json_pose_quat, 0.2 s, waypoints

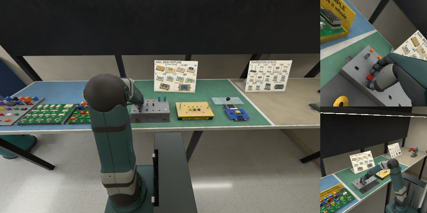R 76 -518 55, 0 0 -100, 1 -100 0, 25, tips 15 27 125, 21 66 125, 4 67 126. Base. Head -92 43. Camera -62 90 648, -2 -73 -68, -100 3 0
{"arm": {"position": [0.076, -0.518, 0.055], "rotation": [0.001, 1.000, 0.003, -0.001], "gripper": 0.025, "thumb": [0.015, 0.027, 0.125], "index": [0.021, 0.066, 0.125], "middle": [0.004, 0.067, 0.126]}, "base": [0.000, 0.000, 0.000], "head": [-1.600, 0.752]}

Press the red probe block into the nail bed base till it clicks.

{"arm": {"position": [0.077, -0.519, 0.056], "rotation": [0.001, 1.000, -0.001, -0.001], "index": [0.021, 0.067, 0.125]}, "base": [0.001, 0.000, 0.000], "head": [-1.594, 0.750]}
